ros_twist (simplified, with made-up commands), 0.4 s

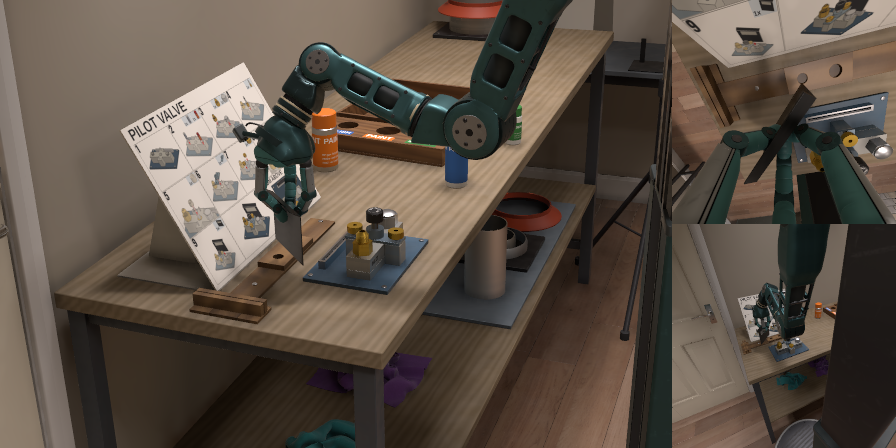R 497 -66 972, 0 0 -100, -82 -57 0, 0, tips 0 -9 152, 5 3 151, -6 3 149. Base. Camera 125 1449 1636, 17 -90 -40, -98 -18 -3

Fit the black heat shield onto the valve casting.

twist: {linear: {x: -0.072, y: -0.111, z: -0.004}, angular: {x: -0.01, y: 0.00, z: -0.71}}
gripper: {position: 0.026}
thumb: {thumb_x: 0.000, thumb_y: 0.000, thumb_z: 0.000}
index: {index_x: 0.000, index_y: 0.000, index_z: 0.000}
middle: {middle_x: 0.000, middle_y: 0.000, middle_z: 0.000}
cmd_vel: {linear: {x: 0.000, y: 0.000}, angular: {z: 0.000}}
